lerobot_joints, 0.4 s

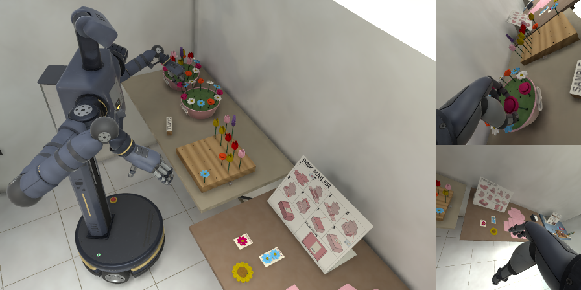R joints 93 107 -50 120 -79 91 -163, 329 -460 496, 0 0 -100, 100 0 0, 96, tips 15 -12 123, 21 106 124, 4 106 125, -13 107 122, -28 104 102. L joints -23 31 54 102 80 -80 -67, 335 539 149, 26 3 -97, -84 50 -21, 22, tips 16 -20 124, 15 -70 125, 7 -45 63, -10 -43 56, -22 -42 51. Torso joints 819. Base. Camera 486 -1147 1321, 4 71 -70, 100 0 7
{"right_j1.pos": 92.7, "right_j2.pos": 107.1, "right_j3.pos": -50.5, "right_j4.pos": 120.2, "right_j5.pos": -78.6, "right_j6.pos": 90.7, "right_j7.pos": -163.4, "right_grip.pos": 100, "right_thumb_x.pos": 15.0, "right_thumb_y.pos": -12.1, "right_thumb_z.pos": 123.1, "right_index_x.pos": 21.1, "right_index_y.pos": 105.7, "right_index_z.pos": 124.2, "right_middle_x.pos": 4.0, "right_middle_y.pos": 106.3, "right_middle_z.pos": 125.3, "right_ring_x.pos": -12.5, "right_ring_y.pos": 106.7, "right_ring_z.pos": 121.6, "right_little_x.pos": -28.1, "right_little_y.pos": 104.4, "right_little_z.pos": 102.2, "left_j1.pos": -23.0, "left_j2.pos": 30.7, "left_j3.pos": 54.0, "left_j4.pos": 102.0, "left_j5.pos": 79.9, "left_j6.pos": -79.9, "left_j7.pos": -67.0, "left_grip.pos": 23, "left_thumb_x.pos": 16.2, "left_thumb_y.pos": -20.4, "left_thumb_z.pos": 124.2, "left_index_x.pos": 15.4, "left_index_y.pos": -70.1, "left_index_z.pos": 125.3, "left_middle_x.pos": 6.5, "left_middle_y.pos": -44.9, "left_middle_z.pos": 62.9, "left_ring_x.pos": -9.7, "left_ring_y.pos": -42.5, "left_ring_z.pos": 56.1, "left_little_x.pos": -22.2, "left_little_y.pos": -42.0, "left_little_z.pos": 51.1, "t1.pos": 819.1, "forward.pos": 0.0, "left.pos": 0.0, "turn_left.pos": 0.0}

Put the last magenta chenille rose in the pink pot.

{"right_j1.pos": 92.7, "right_j2.pos": 107.0, "right_j3.pos": -50.4, "right_j4.pos": 120.3, "right_j5.pos": -78.6, "right_j6.pos": 90.7, "right_j7.pos": -163.4, "right_grip.pos": 100, "right_thumb_x.pos": 14.9, "right_thumb_y.pos": -12.0, "right_thumb_z.pos": 123.1, "right_index_x.pos": 21.1, "right_index_y.pos": 105.6, "right_index_z.pos": 124.3, "right_middle_x.pos": 3.9, "right_middle_y.pos": 106.3, "right_middle_z.pos": 125.3, "right_ring_x.pos": -12.6, "right_ring_y.pos": 106.7, "right_ring_z.pos": 121.6, "right_little_x.pos": -28.2, "right_little_y.pos": 104.3, "right_little_z.pos": 102.2, "left_j1.pos": -22.0, "left_j2.pos": 29.9, "left_j3.pos": 51.9, "left_j4.pos": 99.5, "left_j5.pos": 78.9, "left_j6.pos": -78.0, "left_j7.pos": -69.3, "left_grip.pos": 7, "left_thumb_x.pos": 17.1, "left_thumb_y.pos": -31.5, "left_thumb_z.pos": 122.1, "left_index_x.pos": 16.8, "left_index_y.pos": -59.0, "left_index_z.pos": 122.6, "left_middle_x.pos": 6.6, "left_middle_y.pos": -44.9, "left_middle_z.pos": 62.8, "left_ring_x.pos": -9.9, "left_ring_y.pos": -41.9, "left_ring_z.pos": 56.5, "left_little_x.pos": -21.9, "left_little_y.pos": -42.0, "left_little_z.pos": 51.2, "t1.pos": 819.0, "forward.pos": 0.0, "left.pos": 0.1, "turn_left.pos": 0.0}
